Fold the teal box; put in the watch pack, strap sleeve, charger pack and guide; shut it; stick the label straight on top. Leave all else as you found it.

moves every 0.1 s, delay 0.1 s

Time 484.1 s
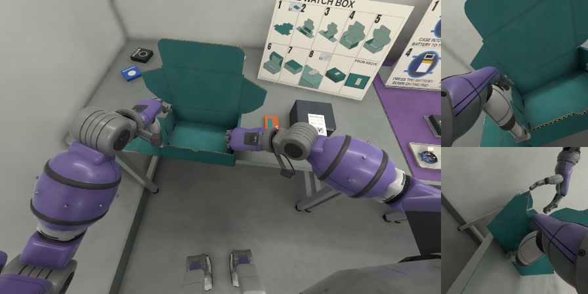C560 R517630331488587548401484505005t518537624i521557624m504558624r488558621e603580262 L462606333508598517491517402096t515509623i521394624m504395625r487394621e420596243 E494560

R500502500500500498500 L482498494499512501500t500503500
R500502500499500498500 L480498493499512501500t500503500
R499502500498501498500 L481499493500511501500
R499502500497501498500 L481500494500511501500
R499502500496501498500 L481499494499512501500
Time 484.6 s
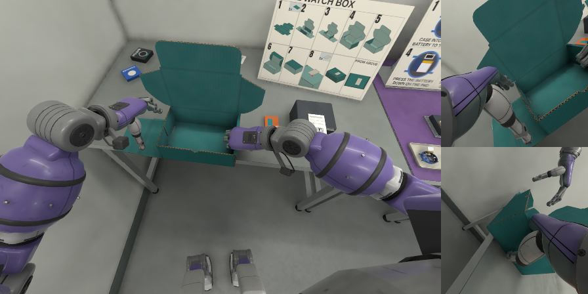C560 R517630330491588546401487506005t517538623i521558624m504558624r488558621e602581263 L453605330509599514472516405096t515513623i521394624m504394625r487394621e409590239 E494560

R499502501496501498500 L480499493499512501500
R499502501496501498500 L479504492501511500500
R500502501496501498500 L479509491503509499500
R500502501496501498500 L478511490504509499500
R500501501496501498500t501512496 L478510490504509499500
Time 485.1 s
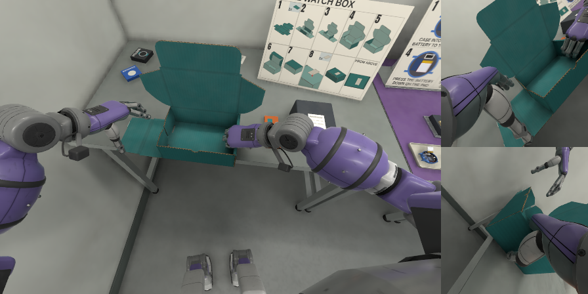C560 R517630331495592540401491508005t517538623i521558624m504558624r488558621e600581265 L442606326511598514453518414096t516512623i521394624m504394625r487394621e397580233 E494560

R500501501496502498500 L478510490503509499500
R500501501496502498500 L478511490503509498500e493490484
R500501501496501498500 L477511490504509498500
R500502501496501497500 L479511490504508499500
R500501501496501498500 L485515487505505498500
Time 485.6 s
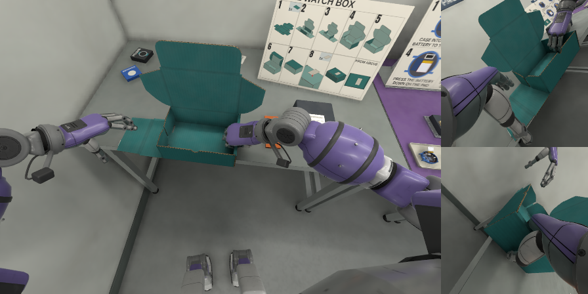C560 R517630331499595532401495511005t517538623i521558624m504558624r488558621e598582268 L429611321517596520439526425096t515512623i521394624m504394625r487394621e392573222 E494560

R500501501495501498500 L491520482505502496500
R500501501495501498500 L494522479505500495500
R500501501496501498500 L494521480505500495500
R500501501497500498500 L493522480505500496500
R499501500497499498500 L493522481506500496500
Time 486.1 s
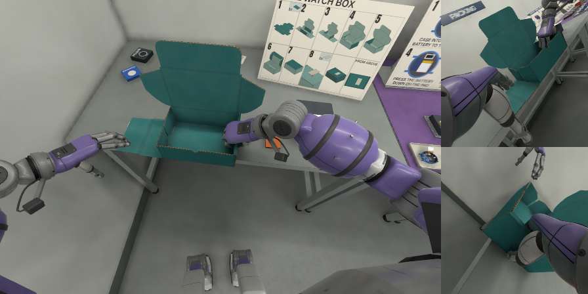C560 R517630331503597526401500513005t517538624i521558624m504558624r488558621e596582271 L425620312525593527439537430096t515512623i521394624m504394625r487394621e398577211 E494560

R499501500497498498500 L494523481506500495500
R500501501497497498500 L495523482505500495500
R499501501497497498500 L498526487506500495500
R499501500498498498500 L500529491507500494500
R499501500498498498500 L501531493507500493500
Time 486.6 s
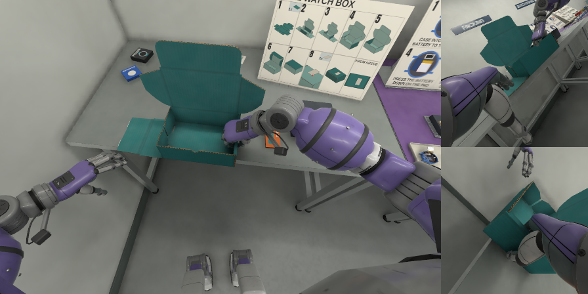C560 R517630331506598521400504508005t518538624i521558624m504558624r488557621e594581275 L422634303534585539444552436096t515512623i521394624m504394625r487394621e413587204 E494560

R499501500497498498500 L500531495507500494500
R499501500497498498500 L502529499506500495500
R499501500497498498500 L503525504504500497500
R500501500497497498500 L504523507503500497500
R500501501498497498500 L503521508503500498500
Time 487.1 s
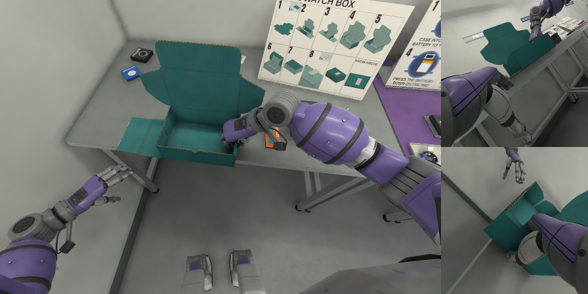C560 R516630331509598516400508504005t518538624i521558625m504557624r488557621e593580278 L424648303543576548450564442096t515512623i521394624m504394625r487394621e421595213 E494560

L502512505501500499500
R500501500 L501504501500500500500
hold
hold
R500501500499500500500t501515495i499490497m500498500
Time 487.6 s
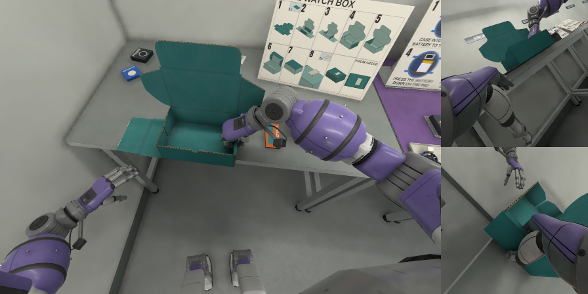C560 R516630331510598515400509502005t518538624i521558625m504557624r488557621e592580279 L425653304544575550451567444096t515512623i521394624m504394625r487394621e422596217 E494560

Rt502525489i499485494m500495498r500498499
R500501498t503530485i499481492m500493497r500497499
R499501496t503531485m500493497
R499501494t503530484i499480491
R499501493
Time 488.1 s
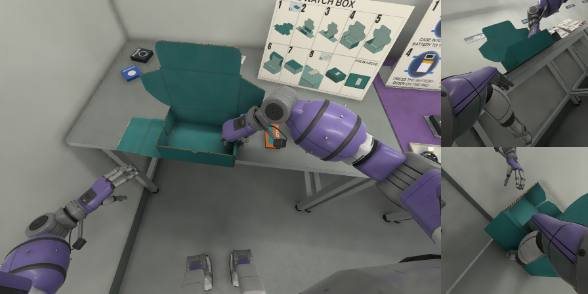C560 R516630330509598515400509502003t519539624i522558625m504556624r488555620e592580278 L425653304544575550451566444096t515512623i521394624m504394625r487394621e422596216 E494560

R499501493r500499500
R499501494
R499501494t498531484r500499500
R499501494
R500501496
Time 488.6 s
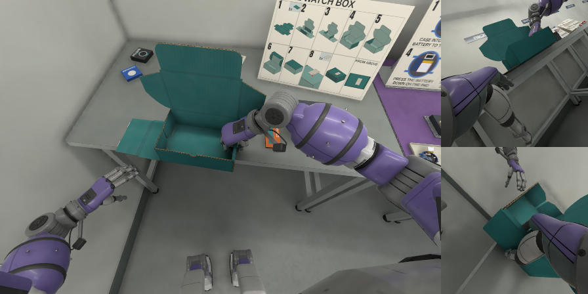C560 R516630327509598515400509502003t522538624i527557625m504555623r488554620e593580277 L425653304544575550451566444096t515512623i521394624m504394625r487394621e422596216 E494560

hold
hold
hold
R500500499t498517493i495488495m500498499
R500499500t501500500i500499500m500499500
R500498500t500499500i501501500m500501500r500501500
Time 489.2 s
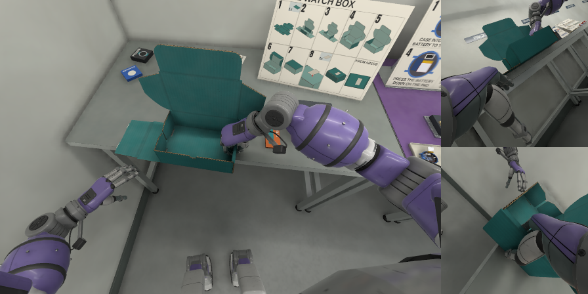C560 R516630326509598515400509502003t522538624i527557625m504555624r488553620e593581277 L425653304544575550451566444096t515512623i521394624m504394625r487394621e422596216 E494560

R500497500t500499500i502502500m500502500r500502500
R500497501498501499500t499499500i501502500m500503500r500503500
R500498502496503499500t499498500i500503500m500503500r500504500
R499498502495503499500t496490500i498509500m500509501r500510501
R499497501495503499500t494484500i495515500m500515501r500513501
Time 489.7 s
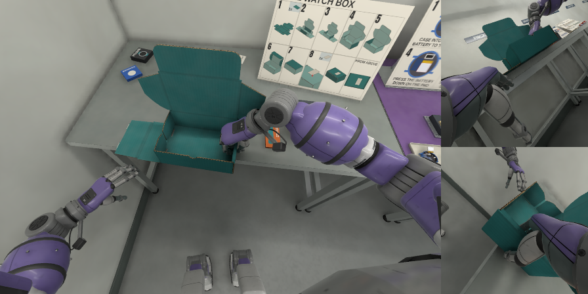C560 R516629326511599511401510504009t522535624i528561625m504558624r488556620e593580278 L425653304544575550451566444096t515512623i521394624m504394625r487394621e422596216 E494560

R499498501495503498500t494481500i497517500m500515501r500516501
R499499502495503498500t496482500i497518500m500516501r500518501
R499499502495503499500t498482500i497518500m500518501r500521501
R499498501495503499500t499482500i497517500m500520500r500518501
R499499501497503498500t499482500i498518500m500522500r500520500
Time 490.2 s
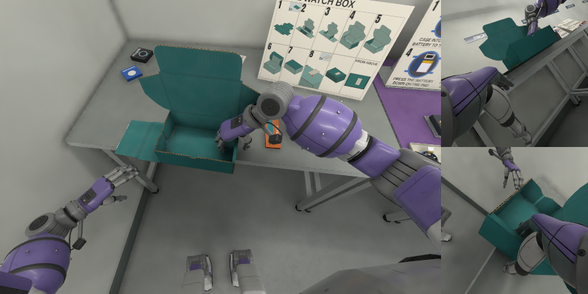C560 R515628327513599502401513508057t516511624i523585625m504580626r488580622e590580281 L425653304544575550451566444096t515512623i521394624m504394625r487394621e422596216 E494560

R498499502499502498500t500484499m500519500r500520499
R497499502500502497500t500488498
R497499502500502497500i500504499
R497499501r500502500
R497500501500501498500t500499500
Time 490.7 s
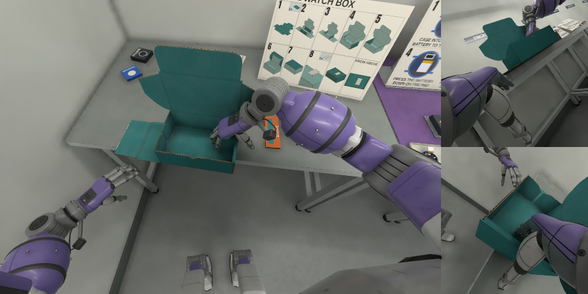C560 R514627327518598498402518512096t515488623i521604625m504606626r488607621e587580283 L425653304544575550451566444096t515512623i521394624m504394625r487394621e422596216 E494560

R498500500
hold
hold
hold
hold
R500503500
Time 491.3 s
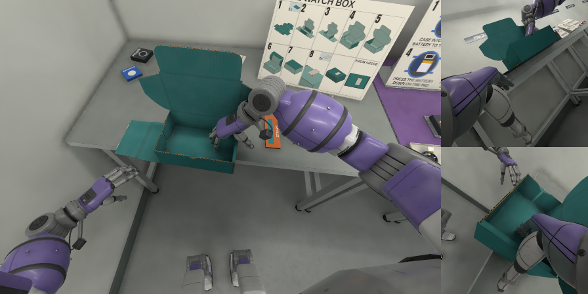C560 R514627327519598498403519513096t515488623i521605625m504606626r488607622e586580284 L425653304544575550451566444096t515512623i521394624m504394625r487394621e422596216 E494560

R501506500
R501507500
R502508500m500501500
hold
R503507499m499502500
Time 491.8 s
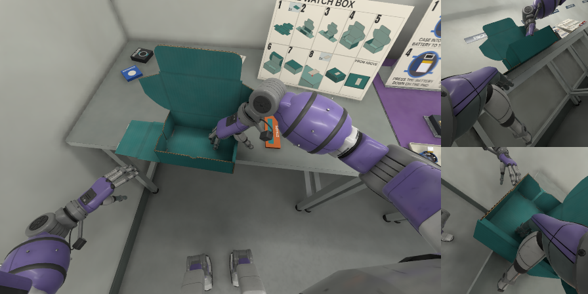C560 R513628328517598499402517513096t515488623i521605625m505605625r488607622e586581283 L425653304544575550451566444096t515512623i521394624m504394625r487394621e422596217 E494560

Rm499503500
R502507499 L500500501
R502507499
Rm499503501
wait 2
Rm498504501 L500501506500503500500
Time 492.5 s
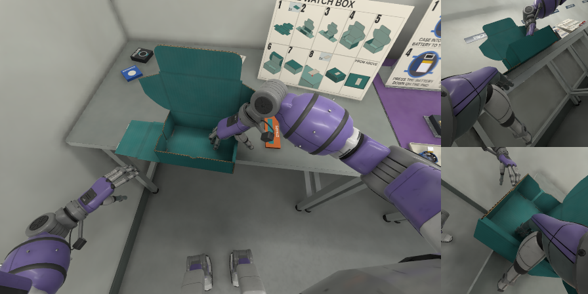C560 R513629328516599499402516513096t515488623i521605625m505605625r488607622e587581283 L425653304544575550451566444096t515512623i521394624m504394625r487394621e422596217 E494560

L499501511500507500500
R502508500m498504501 L499501514500508500500
L499501513500507500500
Rm498505501 L500500511500505500500
R502508499498501496500 L500499510
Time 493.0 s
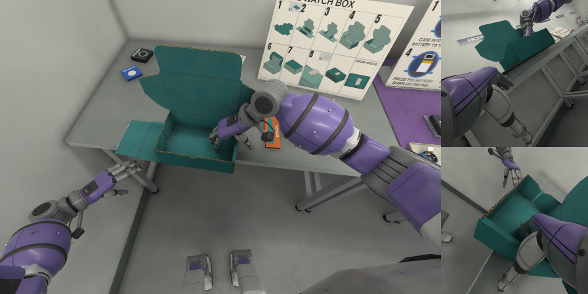C560 R513628328516599499402516513096t515487623i521605625m504605625r488607622e587581283 L425653310550574545445567450096t515512623i521394624m504394625r487394621e418596228 E494560

L501499510
Rm498506501 L501498510
L501495508
L501490505
R502508499m498507500 L500487502
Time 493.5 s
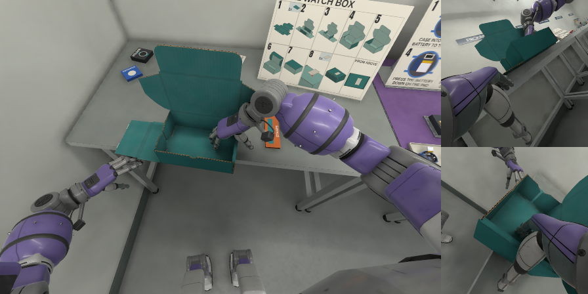C560 R513628328516599499402516513096t515487623i521605625m504605626r488607622e587581283 L425651314550575544444567450096t515512623i521394624m504394625r487394621e418596230 E494560

L500486501e495496491
R502508500m498508499 L501486504r500499500
L501485506m500499500
L501486507500501499500
L501486508500502499500m499497499
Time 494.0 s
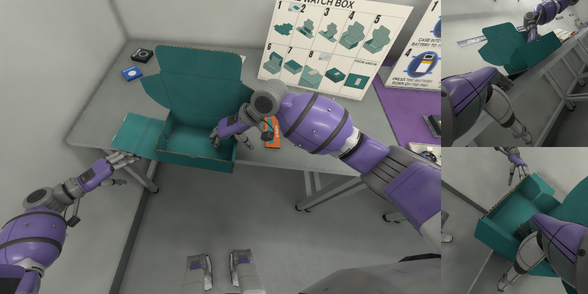C560 R514629328516599499402516513096t515487623i521605625m504606626r488607622e587581283 L426644315550575544444567450096t515512623i521394624m505396626r488393621e416595227 E494560

L502487507500502500500
L503488506500502501500
L502488506500502501500m499497499
L502488506499502500500m499497499
L502488506499502500500
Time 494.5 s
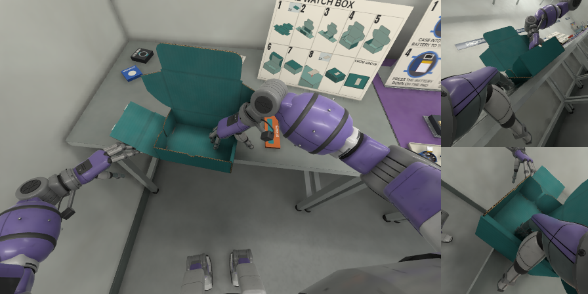C560 R514629329516599499402516514096t515487623i521605625m503607625r488607622e587581283 L427637319551575542442566453096t515512623i521394624m504394625r488393621e414593227 E494560

Rm500505500 L502489506499502500500m500497499
L501493504500502500500
Lm500498500
Rm500505500
hold
Rm501504500
Lm500501500
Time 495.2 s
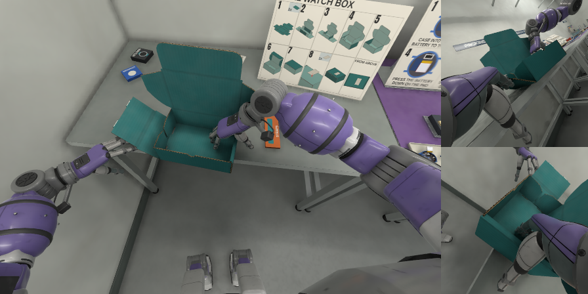C560 R514629329516599499402516514096t515488623i521605625m504607625r488607622e587581283 L428634320552575541441566454096t515512623i521394624m504392625r488393621e412593228 E494560

L500500501
hold
L500500502
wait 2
Rm501503500 Lm501500500
L500497502499501501500
L502491505499502501500
L503487508499503501500
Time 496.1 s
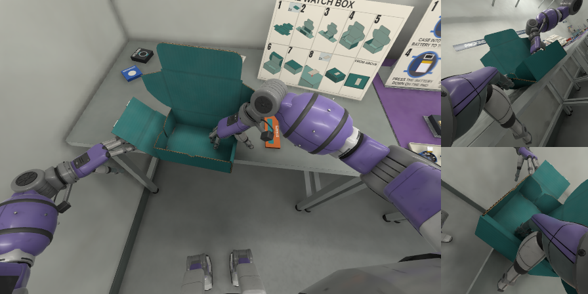C560 R514629329516599499402516514096t515488623i521605625m504607625r488607622e587581283 L428632321552576540440566454096t515512623i521394624m504394625r488393621e412592229 E494560

Rm501503501 L503487508499503501500
R502508498 L502486507499503501500
Rm501502501 L502485507499504501500i501499500
L504486506499504501500i501498499m499500500
L506487504500504501500i501497499e492495504
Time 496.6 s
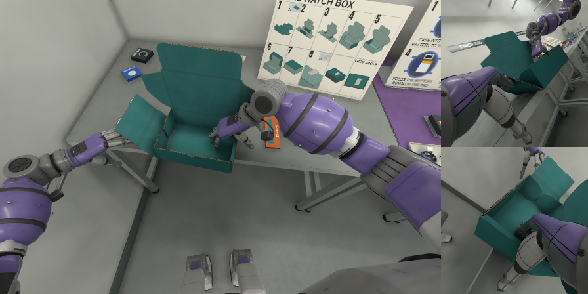C560 R514629329516599499402516514096t515488623i521605625m504607625r488607622e587581283 L429625324553577535436564457096t515512623i521397625m505393625r488393621e409590233 E494560

L506487503500504501500i501495498
L506487502499505501500
L507486503499505501500
Rm501502501 L507486503499505501500i501496499
L507488503499505501500
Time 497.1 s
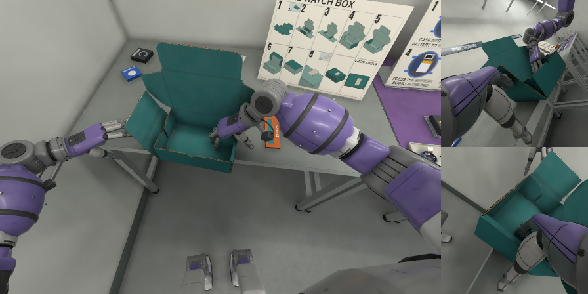C560 R514629329516599499402516514096t515488623i521605625m504607625r488607622e587581283 L433617325554579530431562462096t515512623i521395624m504393625r488393621e405587235 E494560

Rm501501501 L507491503500505501500
L507491504500504501500
L507492503499504500500
L507492503500505500500i500499499
Rm500501501 L507492503500505500500
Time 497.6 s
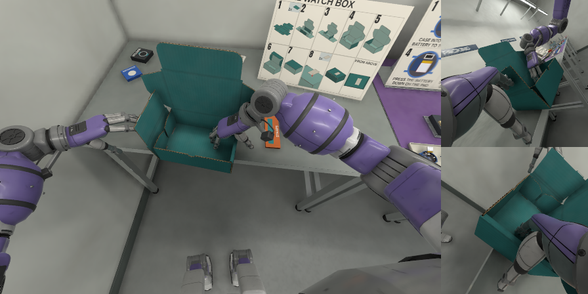C560 R514629329516599499402516514096t515488623i521605625m504607625r488607622e587581283 L437612326555580524427560467096t515512623i521393624m504393625r488393621e404586240 E494560

L508493504499505501500i500499499
L508493505499506501500
L508493506500507501500i500501501
L508494506500507501500i500503501
Rm501500501 L509496505500507501500i500504501
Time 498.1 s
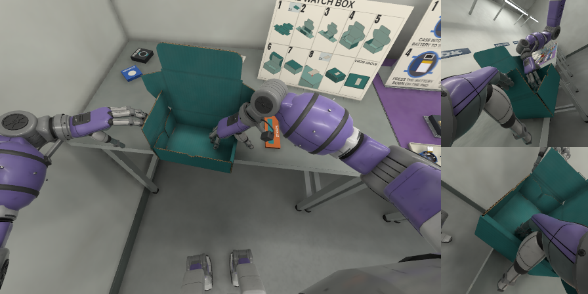C560 R514629329516599499402516514096t515488623i521605625m504607625r488607622e587581283 L441609328556581518423559474096t515512623i521394623m504393625r488393621e404585245 E494560

L509498506499507501500i500503501
L510499506499507501500i500503501
L510499506500507501500i500504501
L511501506500507502500i500502500
L512502508501508502500i500501500
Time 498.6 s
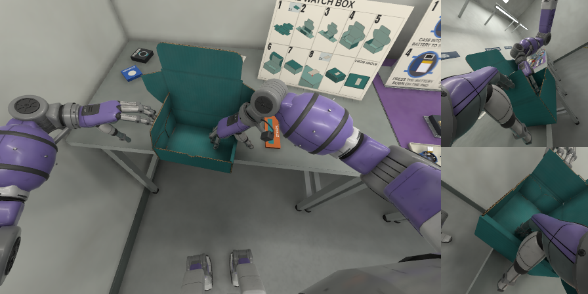C560 R514629329516599499402516514096t515488623i521605625m504607625r488607622e587581283 L446607330556582511420557485096t515512623i521400626m504393625r488393621e405584253 E494560

L512503509502508502500i500502501
L511504509502508502500i500502501
L511505508502508502500i500502501
L510506508502508503500i500499499
L510507509502508503500i500498499
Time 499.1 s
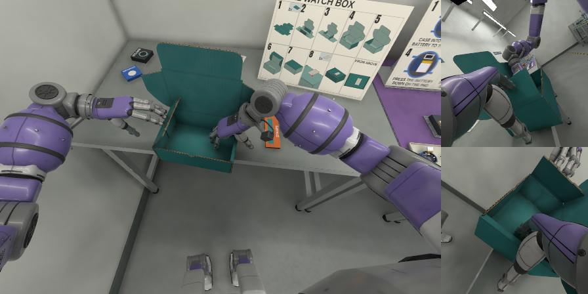C560 R514629329516599499402516514096t515488623i521605625m504607625r488607622e587581283 L451609334555583505417555499096t516512623i521404627m504393625r488393621e410582264 E494560

L510506509502507503500i499497499
L510506508502507503500i499500500
L508507507503506504500i499501501
L507509507503506504500
L507510508503505504500i500501500
